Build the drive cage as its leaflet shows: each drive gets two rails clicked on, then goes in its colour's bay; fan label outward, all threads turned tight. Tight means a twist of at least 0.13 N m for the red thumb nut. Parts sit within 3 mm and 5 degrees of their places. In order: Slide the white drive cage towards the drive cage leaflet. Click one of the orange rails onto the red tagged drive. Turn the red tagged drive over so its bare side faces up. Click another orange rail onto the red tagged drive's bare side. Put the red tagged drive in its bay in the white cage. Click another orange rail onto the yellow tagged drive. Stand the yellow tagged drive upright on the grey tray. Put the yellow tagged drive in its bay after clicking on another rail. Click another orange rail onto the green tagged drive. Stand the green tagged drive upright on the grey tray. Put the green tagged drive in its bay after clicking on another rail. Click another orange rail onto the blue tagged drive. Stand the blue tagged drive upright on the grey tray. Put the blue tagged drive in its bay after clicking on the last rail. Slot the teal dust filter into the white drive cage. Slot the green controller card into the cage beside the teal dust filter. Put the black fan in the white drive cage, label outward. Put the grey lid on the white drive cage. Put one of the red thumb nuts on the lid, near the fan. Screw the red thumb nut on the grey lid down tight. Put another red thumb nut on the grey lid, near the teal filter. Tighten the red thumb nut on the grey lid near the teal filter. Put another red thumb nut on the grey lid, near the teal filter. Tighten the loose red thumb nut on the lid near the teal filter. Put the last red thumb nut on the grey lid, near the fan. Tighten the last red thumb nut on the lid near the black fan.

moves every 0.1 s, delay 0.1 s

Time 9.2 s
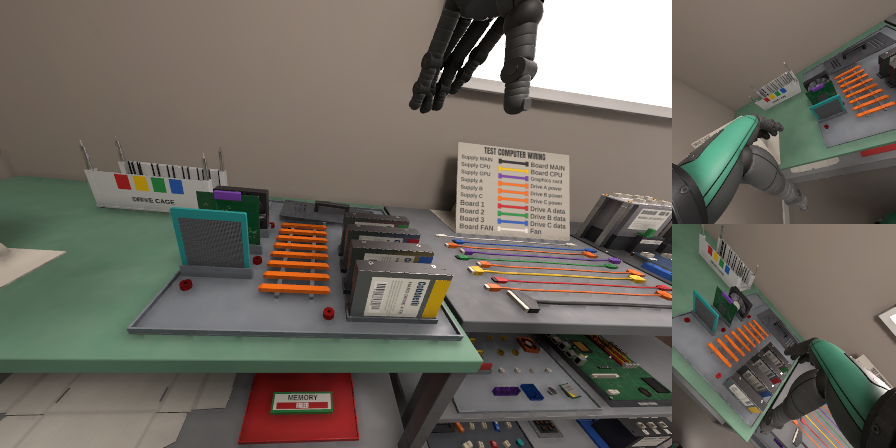C525 R531487313499600500469500595096t515488623i521606624m504606625r487607622l472604602e600496278 L440487279499600500531500405096t515512623i521394624m504394625r487393622l472396602e394490212 E480508

hold
E510507
E536525
E568548
E592565
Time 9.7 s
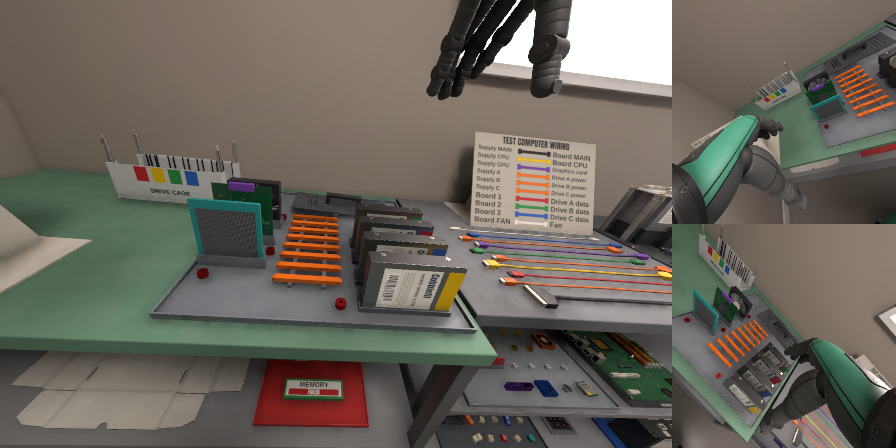C528 R537485311499600500476500597096t515488623i521606624m504606625r487607622l472604602e603495271 L444486284499600500524500403096t515512623i521394624m504394625r487393622l472396602e393489221 E485511

E597569
E581557
E550535
hold
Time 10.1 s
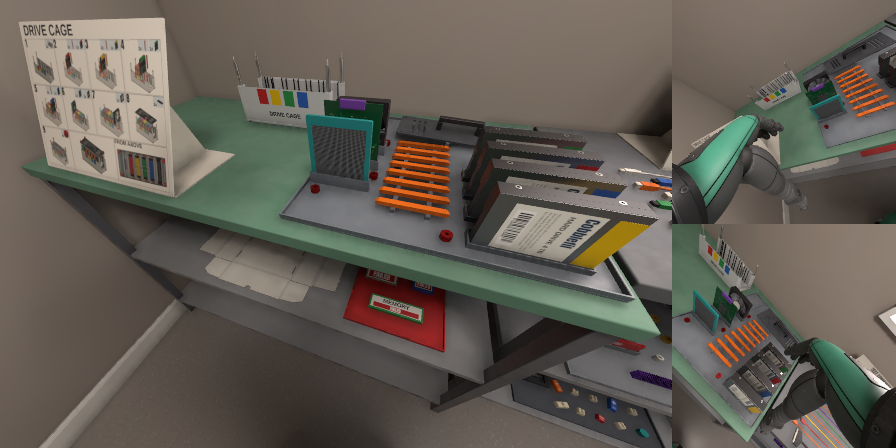C544 R566480296499600500512500599096t515488623i521606624m504606625r487607622l472604602e613489235 L469481304499600500488500401096t515512623i521394624m504394625r487393622l472396602e399483263 E507527

hold
hold
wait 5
R500501500
Re502497497 L500501500e497496498
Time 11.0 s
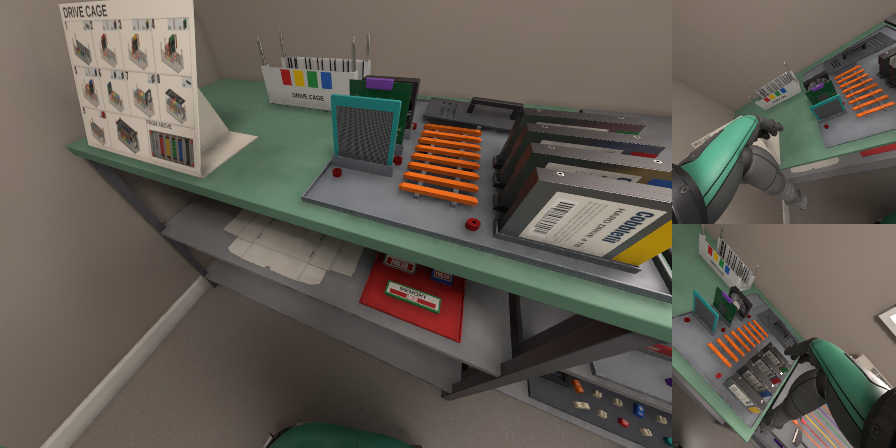C546 R569479294499600500517500599096t515488623i521606624m504606625r487607622l472604602e614489230 L473480306499600500483500401096t515512623i521394624m504394625r487393622l472396602e401483269 E510529

Re503494495 Le495494497
Re503493494 Le495493496
Re503494494 Le495494497
Re504493493 L500501501e495492496
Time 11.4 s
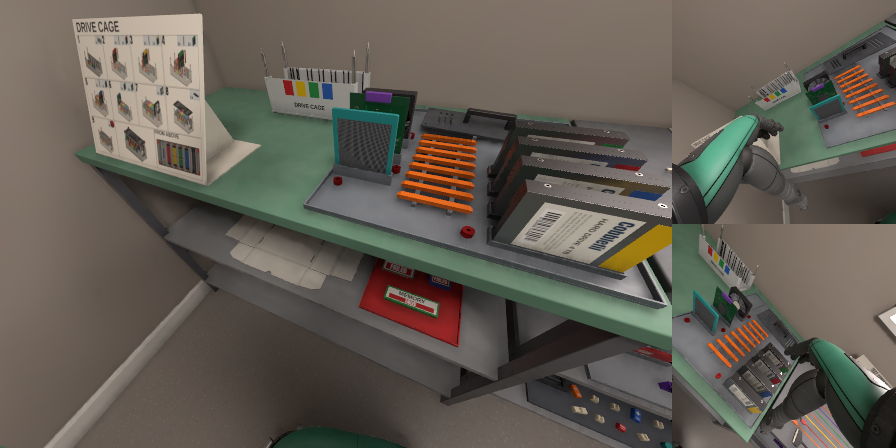C545 R570484296499600500517500599096t515488623i521606624m504606625r487607622l472604602e615491230 L474484308499600500483500401096t515512623i521394624m504394625r487393622l472396602e400485270 E510529

R500501501e504491492 Le494490495
Re504491491 Le494490495
Re504490490 Le494489494
R500500499e504489490 Le493487494
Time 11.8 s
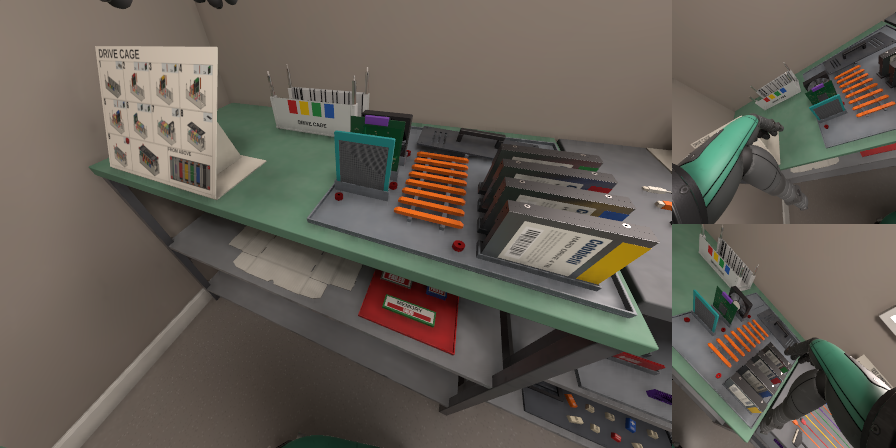C543 R570492299499600500517500598096t515488623i521606624m504606625r487607622l472604602e617495230 L474492311499600500483500401096t515512623i521394624m504394625r487393622l472396602e398489271 E510529

Re504487489 Le493486493
Re504486489 Le493485493
R500501499e504487489 L500502500e494485493
Re503486489 Le494484493
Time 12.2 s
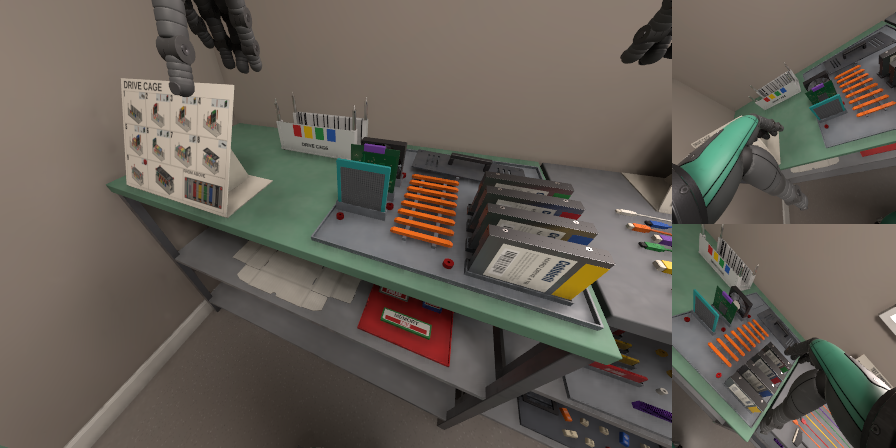C540 R571503304499600500518500598096t515488623i521606624m504606625r487607622l472604602e619501230 L475503316499600500483500402096t515512623i521394624m504394625r487393622l472396602e396494274 E510529

Re503486489 Le494485493
Re503485490 L500500499e495485494
R500501499e503485490 Le495484494
R499501499500499500500e502484489 Le495483493
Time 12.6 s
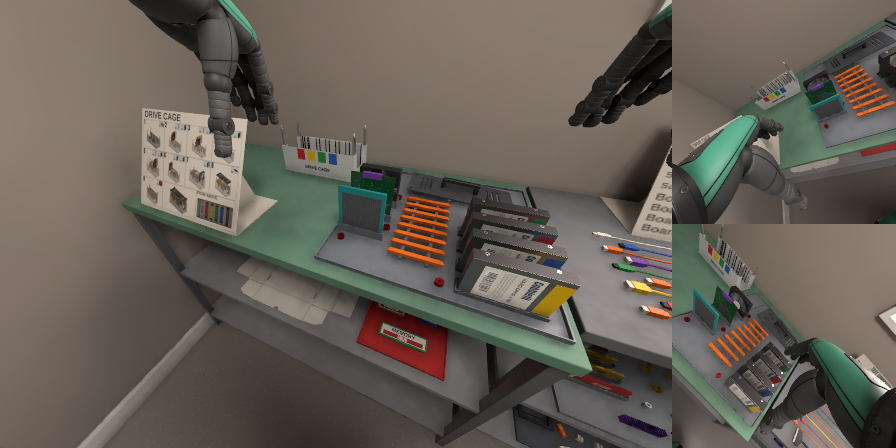C537 R573514309499600500518500598096t515488623i521606624m504606625r487607622l472604602e621506230 L476515321499600500482500402096t515512623i521394624m504394625r487393622l472396602e395499276 E510529

Re502485490 Le496484494
Re502485492 L500500500e496485495
R500500500e502484492 Le497484495
Re501484492 Le497483495
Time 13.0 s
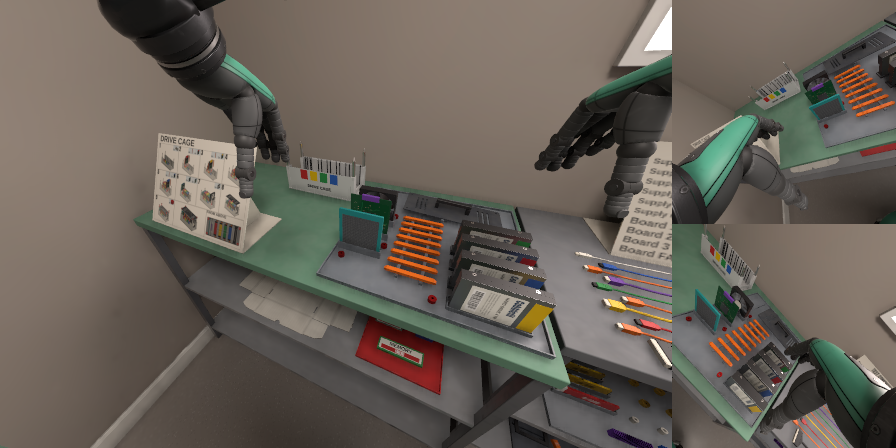C535 R573524313499600500517500598096t515488623i521606624m504606625r487607622l472604602e623509230 L477525326499600500482500402096t515512623i521394624m504394625r487393622l472396602e393501278 E510529

R500499499e501485492 L500500499e497484496
R500499499e501484493 Le497484496
R500500499500500501500e501484493 Le497483496
Re501483493 Le498483496
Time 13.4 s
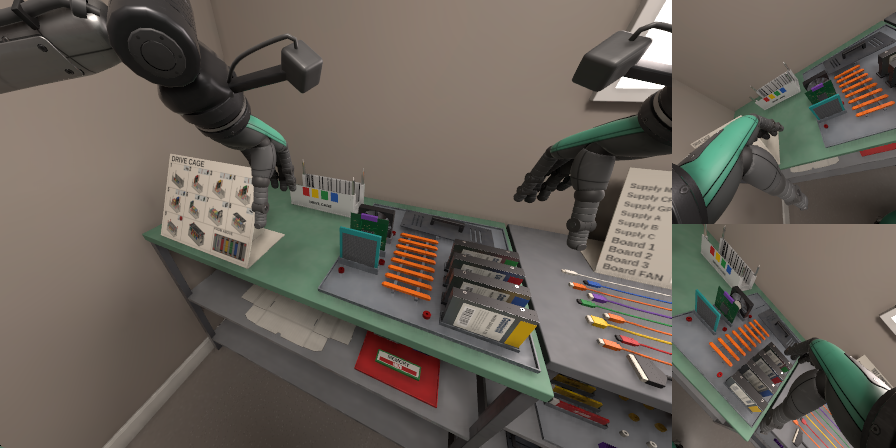C533 R574535317499600500518500598096t515488623i521606624m504606625r487607622l472604602e624513231 L478536330499600500482500402096t515512623i521394624m504394625r487393622l472396602e393505280 E510529

Re501483494 Le498483497
R499499499e500483495 Le498483497
Re500483495 L500499499e499483498
Re500485496 Le499486499
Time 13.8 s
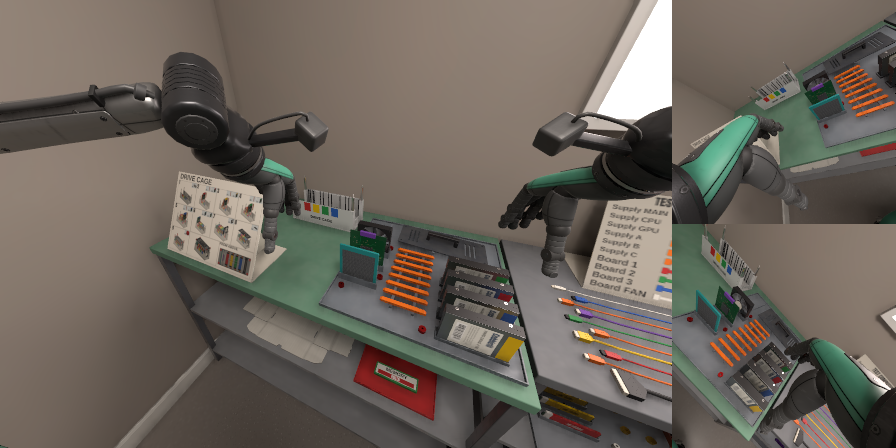C530 R575547321499600500518500598096t515488623i521606624m504606625r487607622l472604602e625517232 L479548334499600500482500402096t515512623i521394624m504394625r487393622l472396602e393510282 E510529

Re500488497 Le499488499
Re500490498 Le500490499
Re500491498 Le500491499
Re500492498 Le500492500
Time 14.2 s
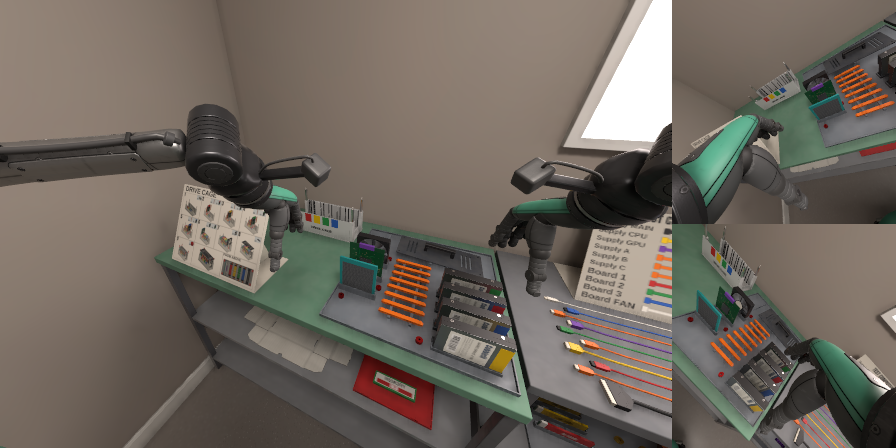C529 R575555323499600500518500598096t515488623i521606624m504606625r487607622l472604602e626520233 L479556336499600500482500402096t515512623i521394624m504394625r487393622l472396602e393512284 E510529

L500498500
R500498499e500494499 Le500494500
Re500496499
hold
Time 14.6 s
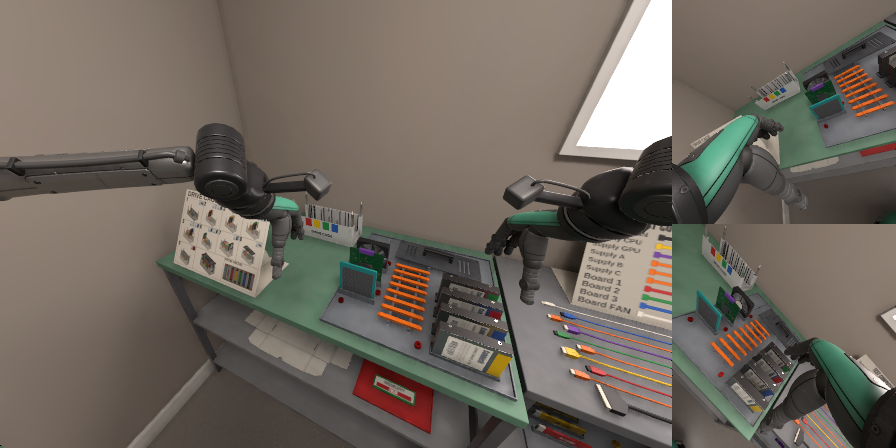C529 R575559323499600500518500598096t515488623i521606624m504606625r487607622l472604602e626521233 L479560337499600500482500402096t515512623i521394624m504394625r487393622l472396602e393514285 E510529

hold
hold
hold
hold
E504512
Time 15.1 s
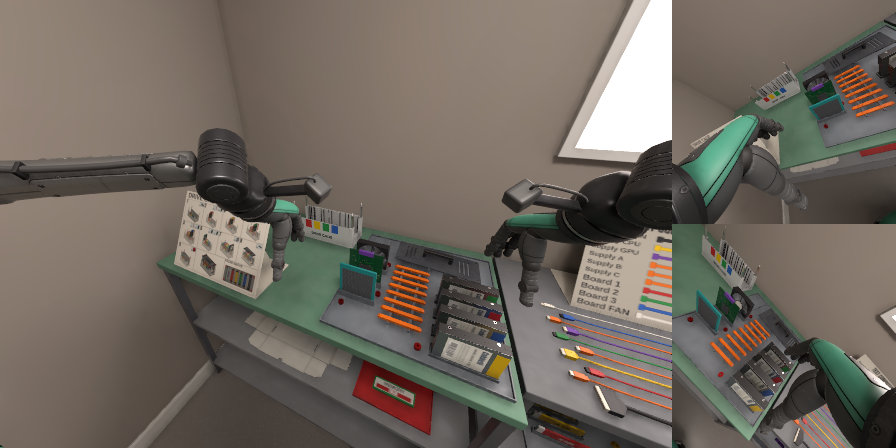C529 R575560324499600500518500598096t515488623i521606624m504606625r487607622l472604602e626521233 L479560337499600500482500402096t515512623i521394624m504394625r487393622l472396602e393514285 E510529

E512537
E521564
E526576
E522565
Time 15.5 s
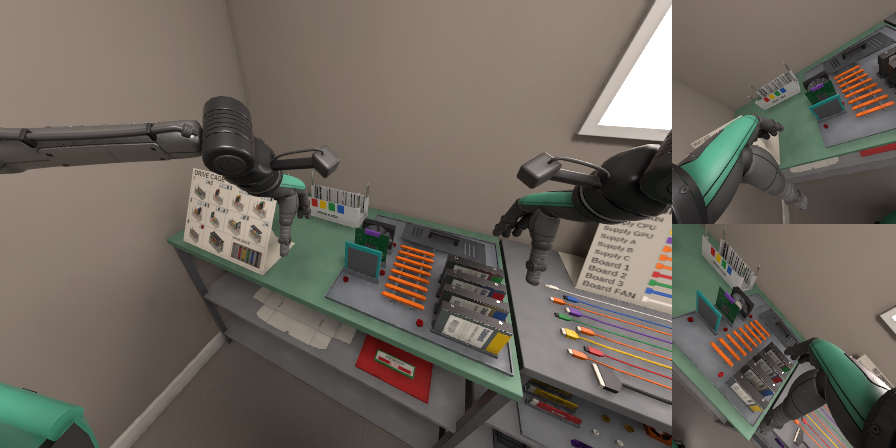C536 R579557322499600500522500598096t515488623i521606624m504606625r487607622l472604602e626518230 L484558339499600500478500402096t515512623i521394624m504394625r487393622l472396602e395511291 E512536

hold
hold
hold
hold
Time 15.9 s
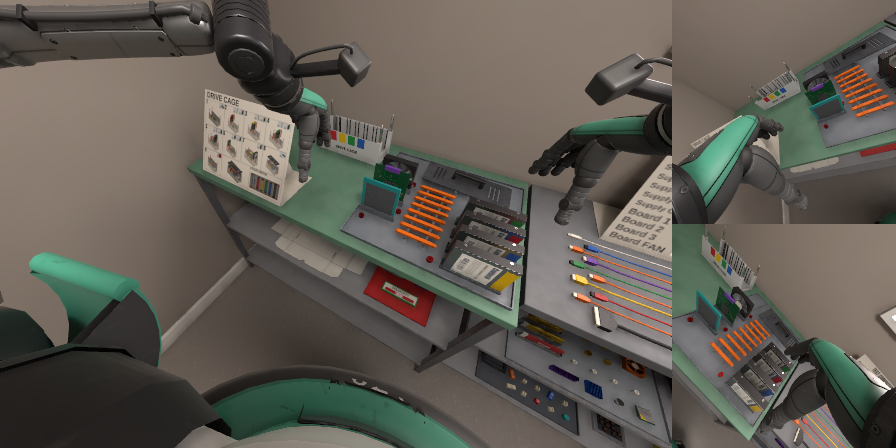C548 R586553319499600500529500596096t515488623i521606624m504606625r487607622l472604602e626514224 L492554343499600500471500404096t515512623i521394624m504394625r487393622l472396602e400507302 E516548

hold
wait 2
B501501498
B502504491
B505508479
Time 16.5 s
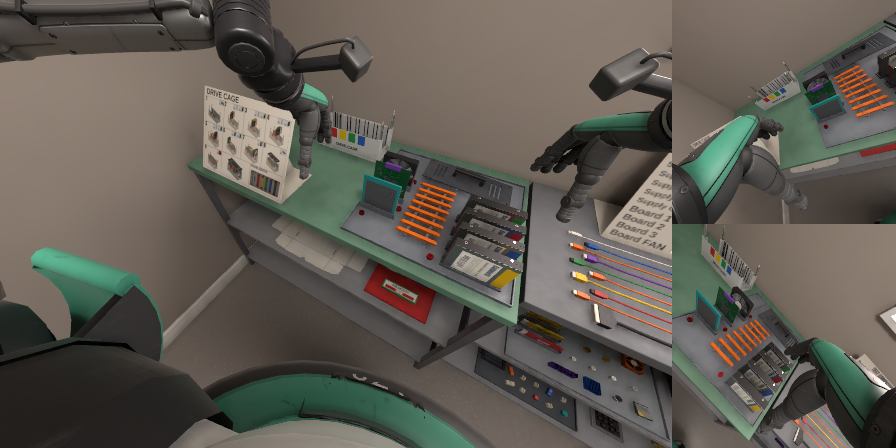C549 R586553319499600500529500596096t515488623i521606624m504606625r487607622l472604602e626514224 L492553344499600500471500404096t515512623i521394624m504394625r487393622l472396602e400507302 E517549

B508512468
B511516458
B513519448
B516522439
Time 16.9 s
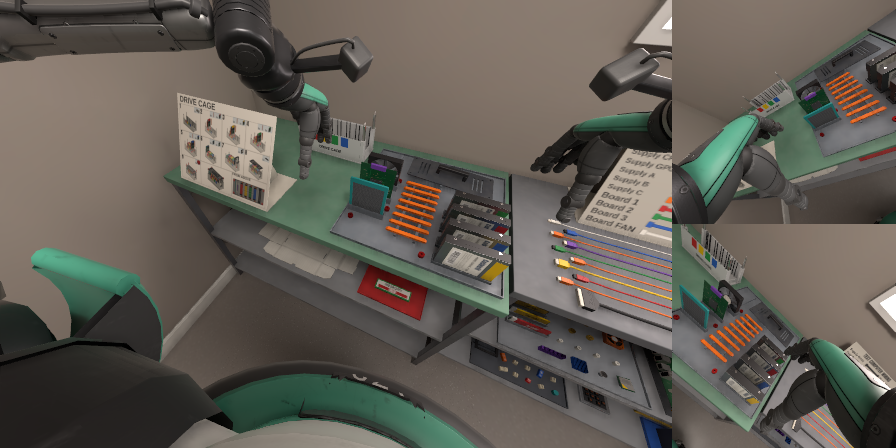C549 R586553319499600501529500596096t515488623i521606624m504606625r487607622l472604602e626514224 L492553344499600500471500404096t515512623i521394624m504394625r487393622l472396602e400507303 E517549

R500500501 B518525433
B519527428
B520528424
B521529422
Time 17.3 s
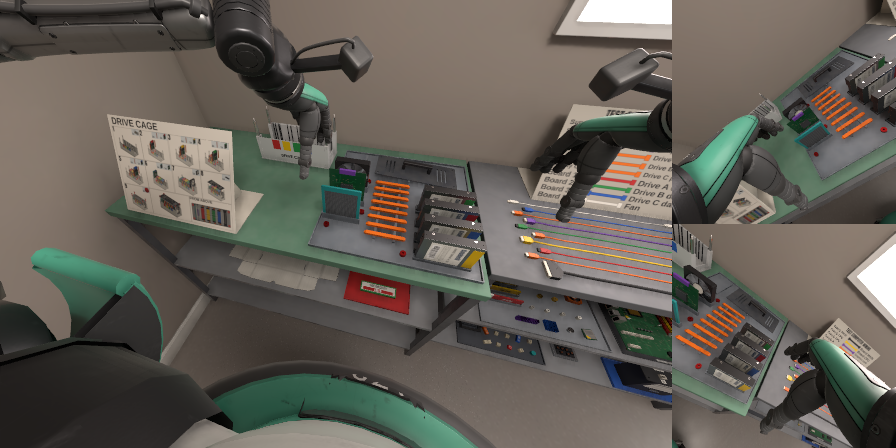C549 R586553319499600500529500596096t515488623i521606624m504606625r487607622l472604602e627514226 L492553344499600500471500404096t515512623i521394624m504394625r487393622l472396602e399507298 E517549

B521529422
B520527425
B519526429
B517524434
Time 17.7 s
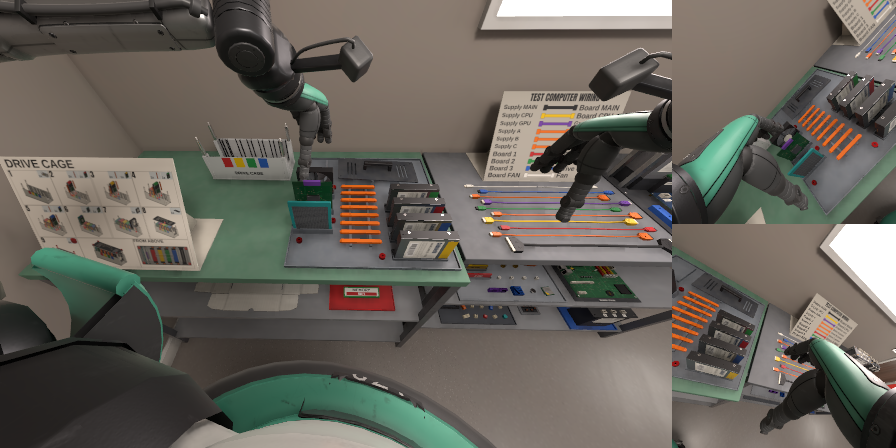C549 R586553319499600500529500596096t515488623i521606624m504606625r487607622l472604602e627514226 L492554344499600500471500404096t515512623i521394624m504394625r487393622l472396602e400507298 E517549

B515522441
B513519450
B510515459
B507511470
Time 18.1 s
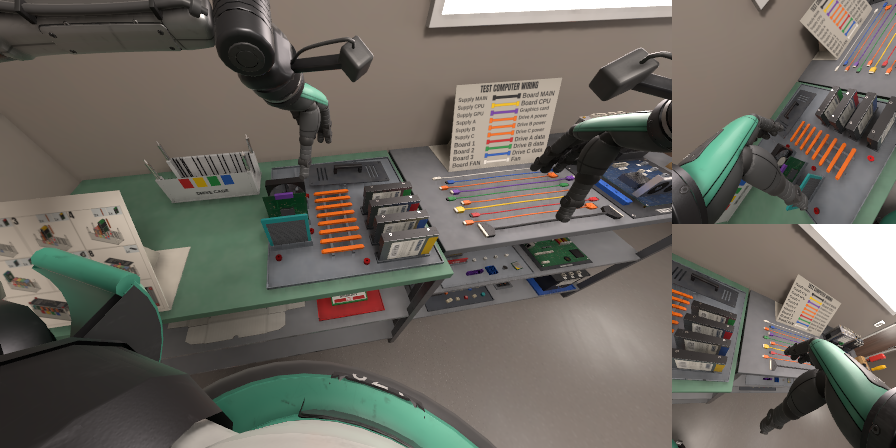C549 R586553319499600500529500596096t515488623i521606624m504606625r487607622l472604602e627514225 L492554344499600500471500404096t515512623i521394624m504394625r487393622l472396602e400507300 E517549

B505507482
hold
hold
hold
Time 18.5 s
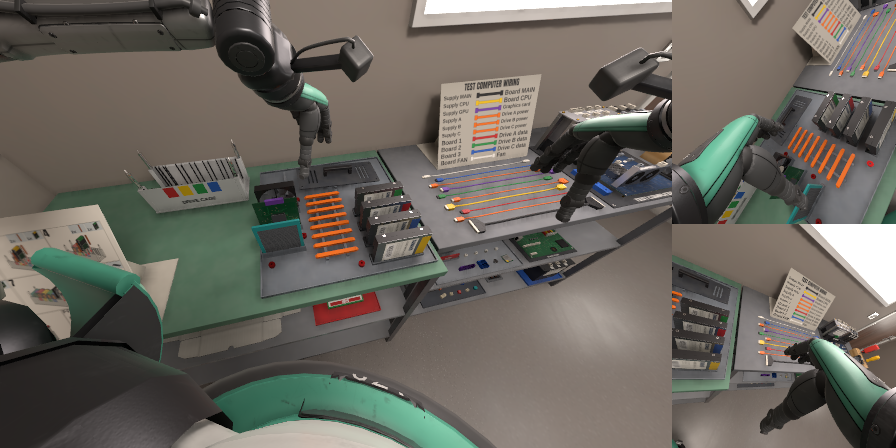C549 R586553319499600500529500596096t515488623i521606624m504606625r487607622l472604602e626514224 L492554344499600500471500404096t515512623i521394624m504394625r487393622l472396602e400507302 E517549

hold
hold
hold
hold
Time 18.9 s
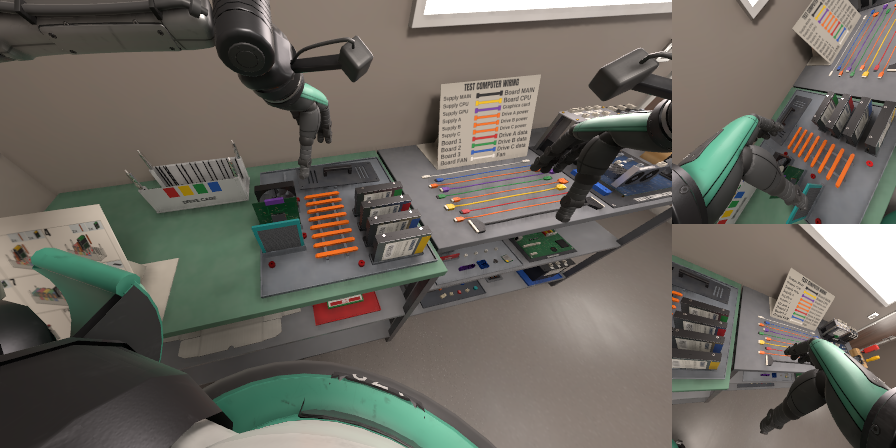C549 R586553319499600500529500596096t515488623i521606624m504606625r487607622l472604602e626514224 L492553344499600500471500404096t515512623i521394624m504394625r487393622l472396602e400507302 E517549

hold
hold
Lt500501500i500498499
Lt500508497i500491496m500495498r500498499
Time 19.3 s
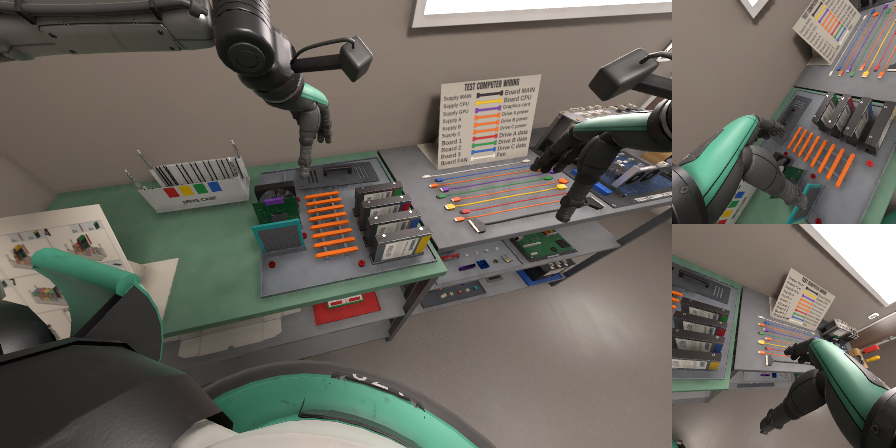C549 R586553319499600500529500596096t515488623i521606624m504606625r487607622l472604602e626514224 L492553344499600500471500404096t515512623i521394624m504394625r487393622l472396602e400507302 E517549

Lt499515492i500484491m500490494r500492495l499495497
Lt500520487i500478485m500481487r500485490l499489492
Lt501516487m500481485r500483488l498482484
Lt502510490i500490489m500487489l499486487
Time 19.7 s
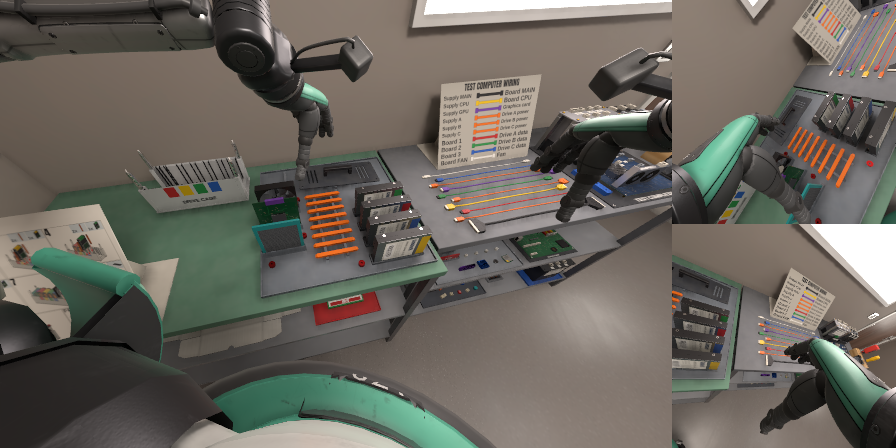C549 R586553319499600500529500596096t515488623i521606624m504606625r487607622l472604602e626514224 L492553344499600500471500404096t515527616i521381618m504384619r487386617l471391599e400507302 E517549

Lt501505495i500495494m500493494r500492494
Lt498502498r500494495l499496495
Lt499501499
L494502503500499500500
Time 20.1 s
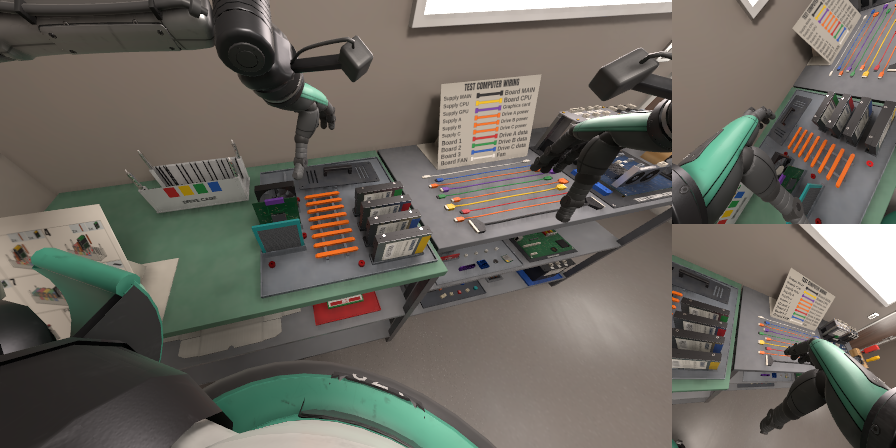C549 R586553319499600500529500596096t515488623i521606624m504606625r487607622l472604602e626514224 L492553344499600500471500404096t515536607i521370607m504370608r487371606l470377586e400507302 E517549

L484504509500498501500
L470507516500496502500
L457511523500494503500l500498498
L450514527500493503500
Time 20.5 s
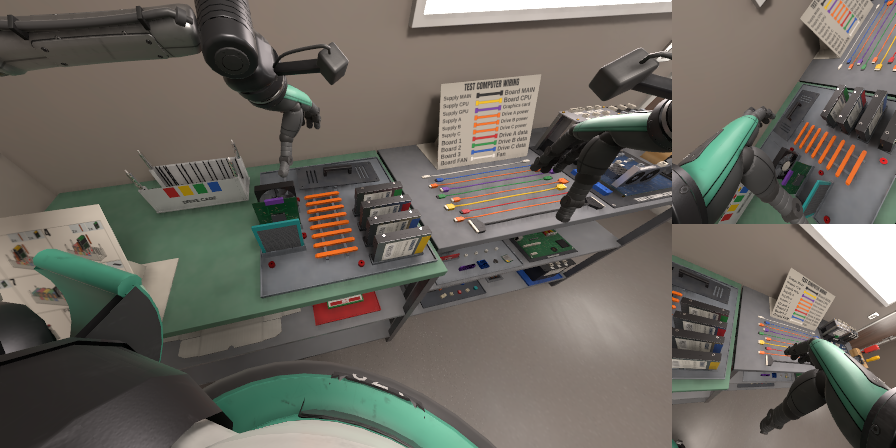C549 R586553319499600500529500596096t515488623i521606624m504606625r487607622l472604602e626514224 L483556349497600500475500403096t515537606i521370607m504370608r487369605l470377585e396510300 E517549

L449514528500493503500
L449514528500492504500
L449514527500492504500e489510485
L450513527501493504500
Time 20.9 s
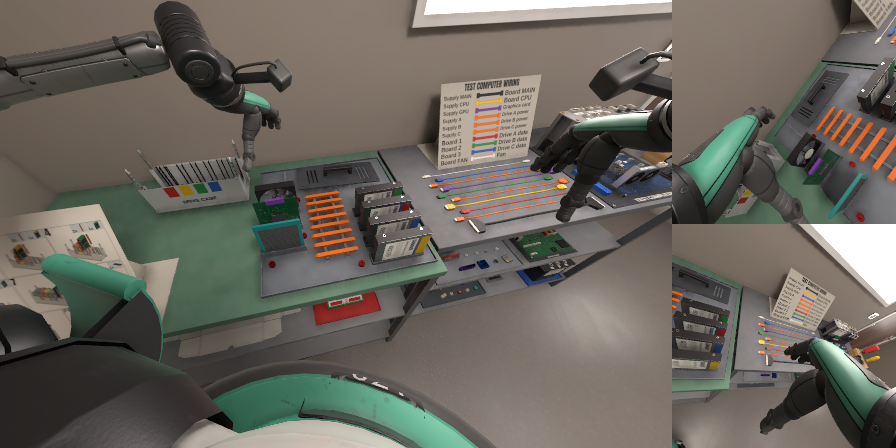C549 R586553319499600500529500596096t515488623i521606624m504606625r487607622l472604602e626514224 L461562361493600499486498401096t515537606i521370607m504370608r487369605l469375583e388518292 E517549

L450512528501493504500
L449514527500492503500
L449514527500492503500
L449513528501493504500
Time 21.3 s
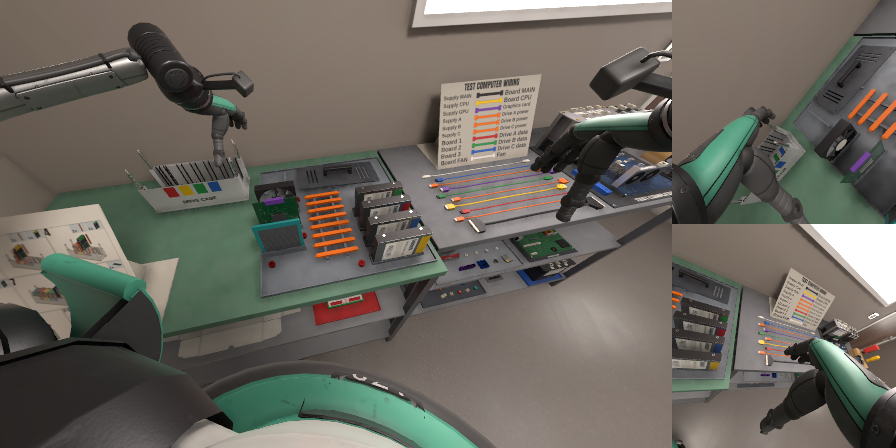C549 R586553319499600500529500596096t515488623i521606624m504606625r487607622l472604602e626514224 L441567372489599498496498400096t515537606i521370607m504370608r487369605l469375583e385522287 E517549

L449513528501493504500
L449513528501493504500
L450513528501493504500e505498507
L450513528501492503500e507495510
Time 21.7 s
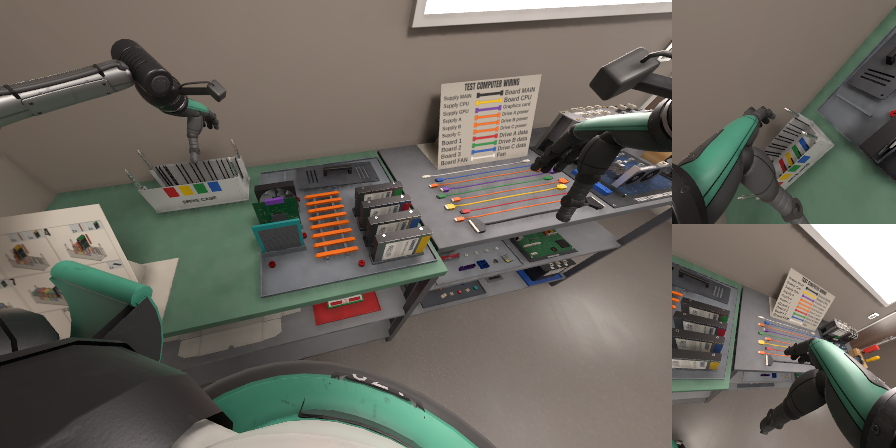C549 R586553319499600500529500596096t515488623i521606624m504606625r487607622l472604602e626514224 L416574386483599497508498400096t515537606i521370607m504370608r487369605l469375583e385524287 E517549

L450512528501492503500
L450512528501493504500
L450512528501493504500
L457510525501494504500
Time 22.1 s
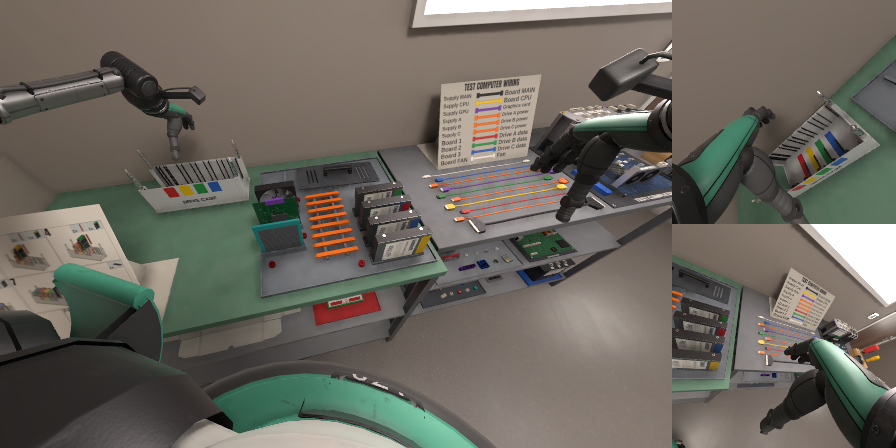C549 R586553319499600500529500596096t515488623i521606624m504606625r487607622l472604602e626514224 L394580399479598494519498402096t515537606i521370607m504370608r487369605l469375583e389522293 E517549

L469507519502495503500
L482504511
L494501504501499501500
L500499501
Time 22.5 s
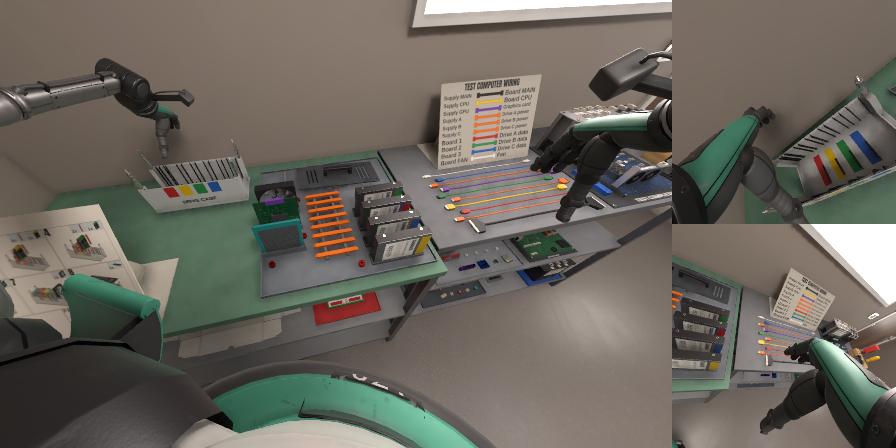C549 R586553319499600500529500596096t515488623i521606624m504606625r487607622l472604602e626514224 L382583406477597494525500403096t515537606i521370607m504370608r487369605l469375583e394523300 E517549

hold
hold
hold
L501501500
L503509500
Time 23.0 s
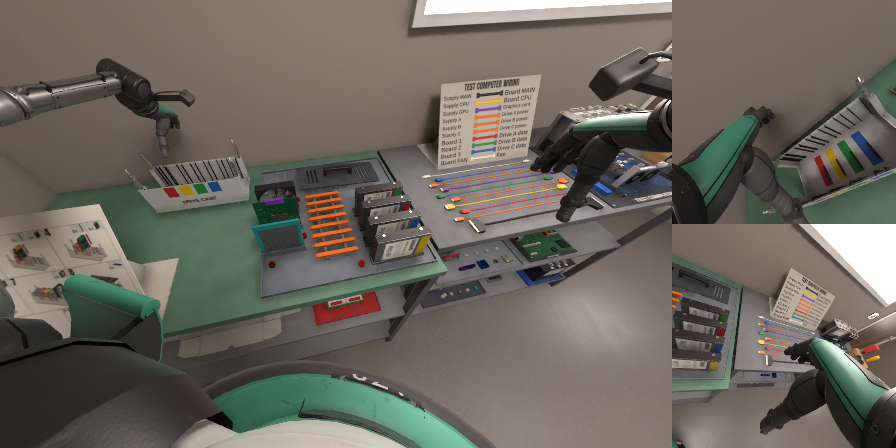C549 R586553319499600500529500596096t515488623i521606624m504606625r487607622l472604602e626514224 L382583406477597494525500403096t515537606i521370607m504370608r487369605l469375583e394523300 E517549

L505519500500501499500e502503503
L507528501500502499500e504505504
L508532502500502499500e506506506
L508535501500502500500
